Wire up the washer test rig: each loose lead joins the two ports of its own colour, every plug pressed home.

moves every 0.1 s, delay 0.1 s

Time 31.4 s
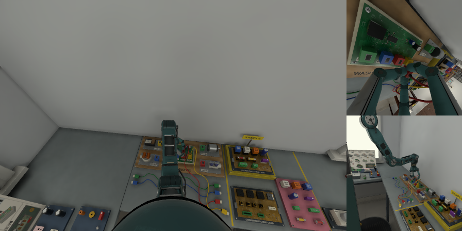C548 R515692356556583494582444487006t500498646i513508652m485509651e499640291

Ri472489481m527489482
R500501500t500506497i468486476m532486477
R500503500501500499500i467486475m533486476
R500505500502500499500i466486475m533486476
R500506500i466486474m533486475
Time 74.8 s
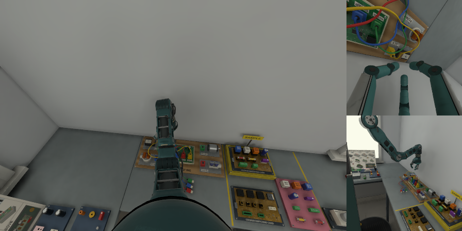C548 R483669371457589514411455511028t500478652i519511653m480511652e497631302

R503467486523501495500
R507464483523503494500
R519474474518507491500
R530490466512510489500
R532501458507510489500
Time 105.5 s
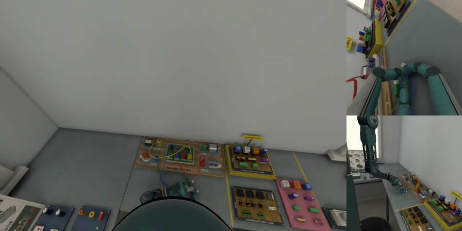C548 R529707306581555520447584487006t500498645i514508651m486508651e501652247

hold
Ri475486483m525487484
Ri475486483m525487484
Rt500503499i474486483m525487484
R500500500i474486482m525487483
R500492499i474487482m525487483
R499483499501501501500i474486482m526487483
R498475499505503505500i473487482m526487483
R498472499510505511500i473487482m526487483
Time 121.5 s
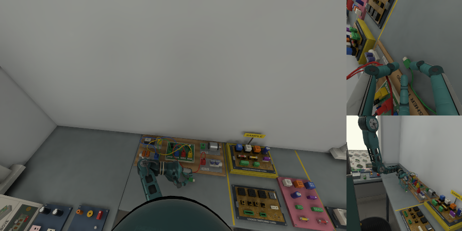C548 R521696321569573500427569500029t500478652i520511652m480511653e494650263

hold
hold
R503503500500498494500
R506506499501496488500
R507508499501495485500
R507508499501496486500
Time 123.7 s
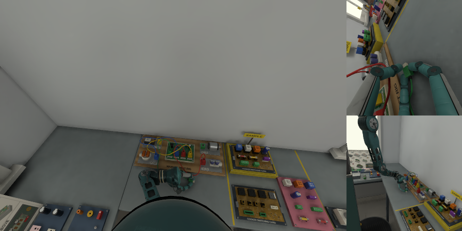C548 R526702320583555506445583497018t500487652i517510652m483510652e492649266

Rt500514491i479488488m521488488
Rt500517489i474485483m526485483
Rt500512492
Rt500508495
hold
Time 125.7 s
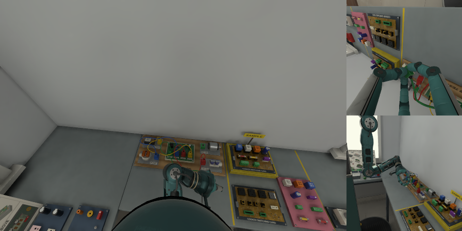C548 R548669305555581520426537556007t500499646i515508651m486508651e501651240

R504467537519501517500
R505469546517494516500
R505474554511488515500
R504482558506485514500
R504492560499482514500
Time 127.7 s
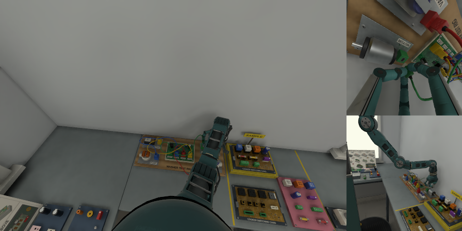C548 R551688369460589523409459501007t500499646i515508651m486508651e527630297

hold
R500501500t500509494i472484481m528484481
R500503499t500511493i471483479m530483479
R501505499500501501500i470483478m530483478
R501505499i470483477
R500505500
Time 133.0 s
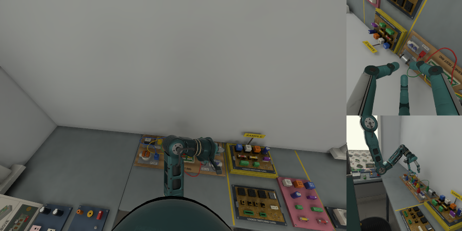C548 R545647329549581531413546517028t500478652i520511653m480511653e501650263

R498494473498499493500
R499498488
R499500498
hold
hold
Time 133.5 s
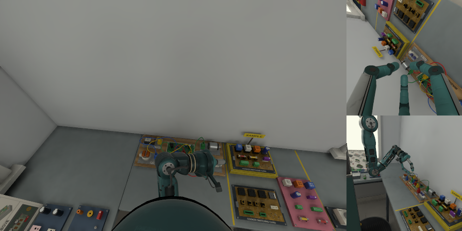C548 R544644316557576530418556514028t500478652i520511653m480511653e501652250

hold
hold
hold
hold
hold
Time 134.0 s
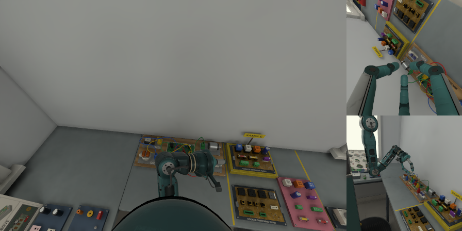C548 R544644316557576530418556514028t500478652i520511653m480511653e501652250

hold
hold
hold
hold
hold
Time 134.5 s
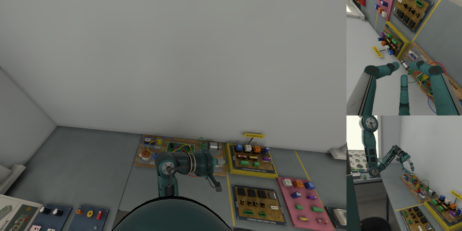C548 R544644316557576530418556514028t500478652i520511653m480511653e501652250

hold
hold
hold
hold
hold
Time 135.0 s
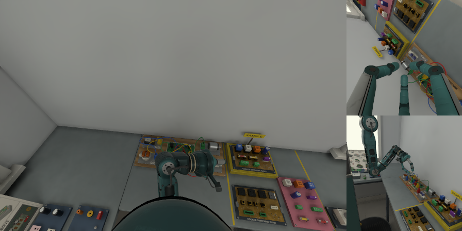C548 R544644316557576530418556514028t500478652i520511653m480511653e501652250

done
